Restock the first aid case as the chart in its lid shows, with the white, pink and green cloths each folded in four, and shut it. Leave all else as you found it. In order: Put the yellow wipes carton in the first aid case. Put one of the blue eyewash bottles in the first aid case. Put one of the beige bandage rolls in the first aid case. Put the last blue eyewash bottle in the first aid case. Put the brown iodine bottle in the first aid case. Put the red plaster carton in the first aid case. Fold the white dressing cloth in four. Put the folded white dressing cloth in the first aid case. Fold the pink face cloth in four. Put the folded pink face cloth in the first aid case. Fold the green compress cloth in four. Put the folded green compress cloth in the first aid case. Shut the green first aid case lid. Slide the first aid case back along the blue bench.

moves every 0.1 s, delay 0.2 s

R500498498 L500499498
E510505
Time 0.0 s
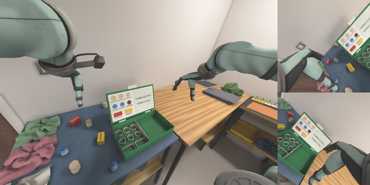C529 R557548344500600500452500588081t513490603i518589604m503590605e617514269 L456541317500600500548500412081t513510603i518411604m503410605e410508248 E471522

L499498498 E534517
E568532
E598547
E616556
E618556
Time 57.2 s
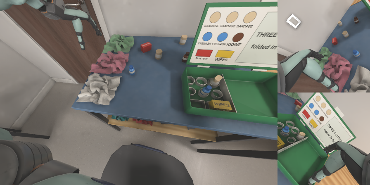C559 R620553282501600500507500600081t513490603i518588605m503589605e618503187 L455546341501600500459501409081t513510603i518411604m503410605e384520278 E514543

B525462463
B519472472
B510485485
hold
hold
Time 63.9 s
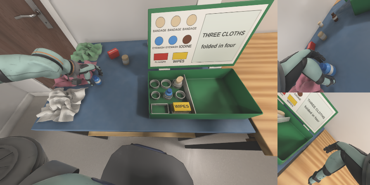C559 R619554282500600500507500600081t513490603i518588605m503589605e617503185 L443588327500600500459500409058t513496604i518425606m504426605e377520263 E514543

hold
hold
L500499499
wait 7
Lt500497500i500501500m500502500
Lt500494500i500503500m500505500
hold
Lt500495500i500504500m500505500
Lt500495500i500504500m500505500
Li500504500m500505500
Lt500496500i500504500m500505500
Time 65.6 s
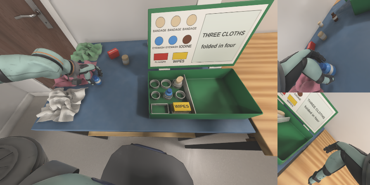C559 R619554282500600500507500600081t513490603i518588605m503589605e617503185 L443588327500600500459500409047t513490604i518429606m504431605e377520263 E514543

Lt500496500i500505500m500505500
Li500505500m500505500
Lt500496500i500505500m500505500
Lt500496500i500506500m500505500
Li500506500m500505500
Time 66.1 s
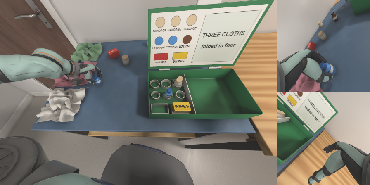C559 R619554282500600500507500600081t513490603i518588605m503589605e617503185 L443588327500600500459500409034t513484604i518436606m504439605e377520263 E514543

Lt500496500i500506500m500505500
Lt500496500i500507500m500505500
Lt499500500i500502500m500501500
Lt500495499i500504499m500501499
Lt500490498i500505498m500502499
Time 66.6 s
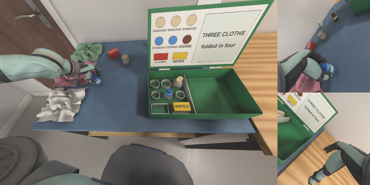C559 R619554282500600500507500600081t513490603i518588605m503589605e617503185 L443588327500600500459500409025t513482605i518443606m504445606e377520263 E514543

Lt501488497i499507497m500503498
Lt501490498i499506498
Lt501492499m500504499
Li500506499
Lm500503500
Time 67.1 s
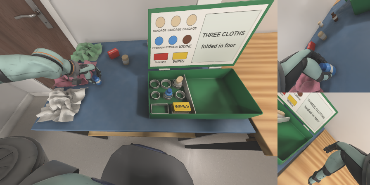C559 R619554282500600500507500600081t513490603i518588605m503589605e617503185 L443588327500600500459500409024t513481604i518443605m503445605e377520263 E514543

Lt501491498
hold
hold
hold
hold
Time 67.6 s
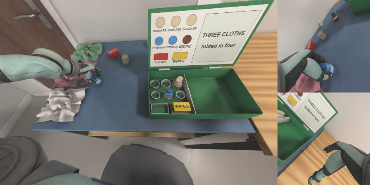C559 R619554282500600500507500600081t513490603i518588605m503589605e617503185 L443588327500600500459500409024t513481604i518443605m503445606e377520263 E514543

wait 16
L500490499
L500481499
L500474499
L500470499
L507469498500499500500
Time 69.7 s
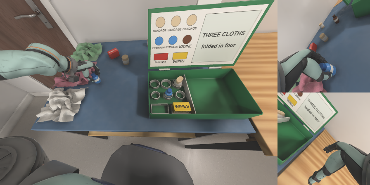C559 R619554282500600500507500600081t513490603i518588605m503589605e617503185 L443583327500600500459499409024t513481604i518443605m503445606e377519262 E514543

L515471496500498500500
L525474493501498499500
L534477490t500490498i499507498m500504498
L538483489500499500500t500489497i499508498
L538489489500498500500t500488497e516507540
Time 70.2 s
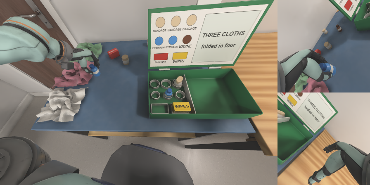C559 R619554282500600500507500600081t513490603i518588605m503589605e617503186 L451568325500600500461501408024t513481604i518443605m503445606e378518264 E514543

L537494488
L536497487500499499500
L536499486500499499500m501504499
L537499486500499500500
L538499486500499500500
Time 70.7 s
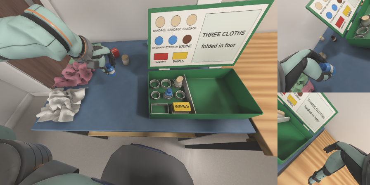C559 R619554282500600500507500600081t513490603i518588605m503589605e617503185 L472564319500600500463501407024t513481604i517443605m503445605e387521284 E514543

L538499485500499499500
L538500485500499499500
L537500485
L535500485500499500500
L533500486
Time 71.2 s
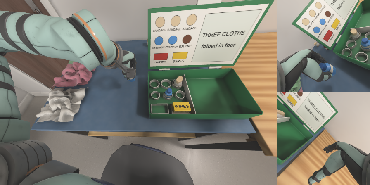C559 R619554282500600500507500600081t513490603i518588605m503589605e617503185 L493565311500600501465501406024t513481604i517443605m504445605e408520303 E514543

L531500488500499499500
L530503489
L526514490
L521524491
L512526494
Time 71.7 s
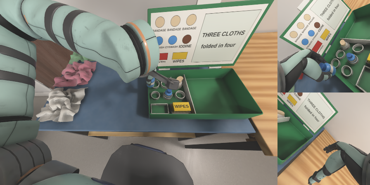C559 R619554282500600500507500600081t513490603i518588605m503589605e616503185 L511567305500600501467501406024t513481604i517443605m504445605e432516310 E514543

L504523497
L500518498
L499512499
L499505499
L499501499500499500500
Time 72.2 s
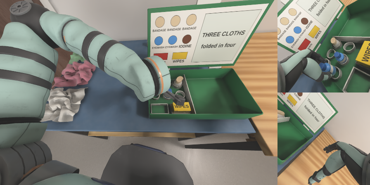C559 R619554282500600500507500600081t513490603i518588605m503589605e616503185 L516580303500600500467501406024t513481604i517443605m504445605e442523313 E514543

hold
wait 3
L498498499
hold
hold
hold
